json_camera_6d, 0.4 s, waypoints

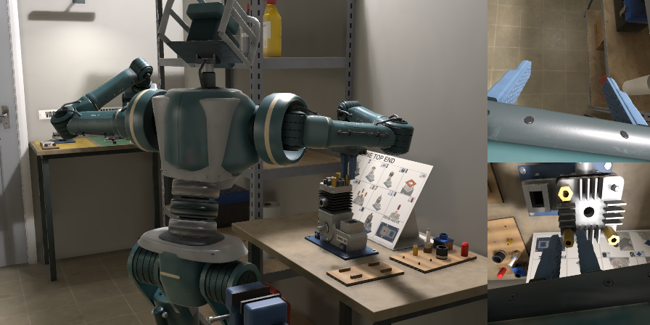R 338 41 1811, 1 98 19, -59 -15 80, 21. L -376 -184 2026, -16 61 77, 97 -5 24, 95. Base. Camera 612, -1 -98 -18
{"right": {"position": [0.338, 0.041, 1.811], "rotation": [-0.809, 0.114, -0.577, -0.588, -0.148, 0.795], "gripper": 0.021}, "left": {"position": [-0.376, -0.184, 2.026], "rotation": [-0.187, -0.789, 0.585, 0.968, -0.049, 0.244], "gripper": 0.095}, "base": [0.000, 0.000, 0.000]}

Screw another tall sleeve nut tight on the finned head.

{"right": {"position": [0.338, 0.040, 1.811], "rotation": [-0.401, 0.174, -0.899, -0.916, -0.067, 0.396], "gripper": 0.008}, "left": {"position": [-0.376, -0.184, 2.026], "rotation": [-0.179, -0.786, 0.591, 0.972, -0.047, 0.232], "gripper": 0.095}, "base": [0.000, 0.000, 0.001]}
